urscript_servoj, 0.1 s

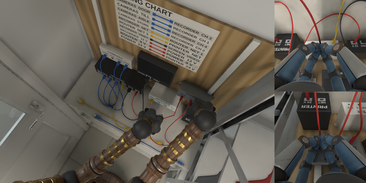R joints -11 32 23 95 -6 -98 -60, 832 -305 249, 46 1 -89, 62 72 33, 0, tips 0 -7 179, 9 0 180, 0 9 179, -10 0 180. L joints -53 25 23 96 -21 -93 -24, 699 -114 180, 47 -3 -88, -58 74 -33, 0, tips 0 9 179, 9 0 180, 0 -9 179, -9 0 180. Torso joints 531. Base. Camera 409 -166 1264, 33 17 -93, 48 -88 0
servoj([-0.1915, 0.5649, 0.4087, 1.6635, -0.1106, -1.7138, -1.0550]) # right
rq_move(255) # right
set_thumb([0.000, -0.007, 0.179]) # right
set_index([0.009, 0.000, 0.180]) # right
set_middle([0.000, 0.009, 0.179]) # right
set_ring([-0.010, 0.000, 0.180]) # right
servoj([-0.9238, 0.4336, 0.4002, 1.6770, -0.3750, -1.6169, -0.4268]) # left
rq_move(255) # left
set_thumb([0.000, 0.009, 0.179]) # left
set_index([0.009, 0.000, 0.180]) # left
set_middle([0.000, -0.009, 0.179]) # left
set_ring([-0.009, 0.000, 0.180]) # left
set_torso([0.531])
set_base([0.000, 0.000, 0.0000])

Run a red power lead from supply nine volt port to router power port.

servoj([-0.1893, 0.5721, 0.4071, 1.6450, -0.1083, -1.6887, -1.0551]) # right
set_thumb([0.000, 0.025, 0.155]) # right
set_index([-0.036, 0.000, 0.140]) # right
set_middle([0.000, -0.035, 0.141]) # right
set_ring([0.036, 0.000, 0.141]) # right
servoj([-0.9230, 0.4345, 0.4006, 1.6750, -0.3745, -1.6161, -0.4274]) # left
set_thumb([0.000, -0.023, 0.155]) # left
set_index([-0.035, 0.000, 0.140]) # left
set_middle([0.000, 0.035, 0.140]) # left
set_ring([0.036, 0.000, 0.140]) # left
set_base([0.000, 0.000, 0.0005])
